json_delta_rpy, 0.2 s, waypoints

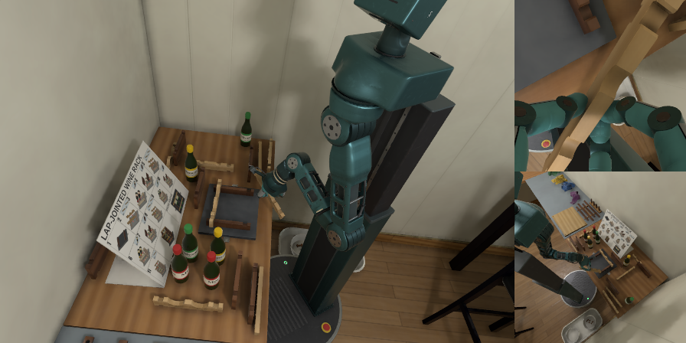R 112 -207 116, -20 -37 -91, -97 -2 23, 6, tips 0 -21 151, 6 4 148, -5 3 150. Base. Camera 614 433 1026, -39 -59 -71, -88 47 10

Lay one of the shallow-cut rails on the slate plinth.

{"arm": {"position": {"x": 0.0, "y": -0.1, "z": 0.1}, "grip": 0.12, "thumb": {"thumb_x": 0.0, "thumb_y": 37.9, "thumb_z": -27.6}, "index": {"index_x": -10.0, "index_y": -21.0, "index_z": -12.0}, "middle": {"middle_x": 19.0, "middle_y": -25.0, "middle_z": -22.0}}, "base": {"forward": 0.1, "left": 0.0, "turn_left": 1.3}}
